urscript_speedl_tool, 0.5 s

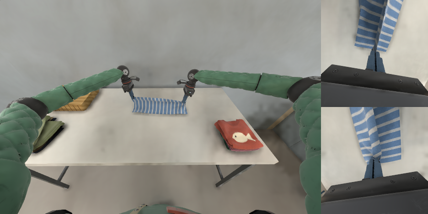R 185 541 655, -22 97 -14, 4 15 99, 2. L -225 531 691, 20 97 -16, -4 -15 -99, 2. Base. Head 0 42. Camera 1431, 0 68 74, 100 0 0

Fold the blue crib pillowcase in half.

speedl(in_tool([-0.014, 0.070, 0.043, 0.17, 0.00, 0.05]), a=5) # right
rq_move(255) # right
speedl(in_tool([-0.006, -0.078, 0.056, -0.19, 0.00, -0.06]), a=5) # left
rq_move(248) # left
set_base([0.000, 0.000, 0.000])
set_head([0.00, 0.00])
